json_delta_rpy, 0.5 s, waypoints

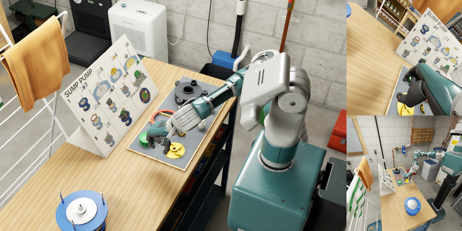R 476 -214 92, 0 -1 -100, 100 -8 0, 21, tips 15 22 124, 15 72 125, 6 44 74, -10 40 66, -21 39 60. Base. Camera -16 620 1194, 33 -64 -70, -89 -45 -1

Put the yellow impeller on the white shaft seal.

{"arm": {"position": {"x": -20.4, "y": -78.0, "z": -47.3}, "rotation": {"roll": 0.2, "pitch": 0.1, "yaw": -3.2}, "thumb": {"thumb_x": 0.1, "thumb_y": -0.3, "thumb_z": 0.1}, "index": {"index_x": -0.2, "index_y": 0.0, "index_z": 0.6}, "middle": {"middle_x": 0.0, "middle_y": 0.0, "middle_z": 0.5}, "ring": {"ring_x": 0.0, "ring_y": 0.0, "ring_z": 0.4}, "little": {"little_x": 0.2, "little_y": 0.0, "little_z": 0.4}}, "base": {"forward": -0.1, "left": -0.2, "turn_left": 0.0}}
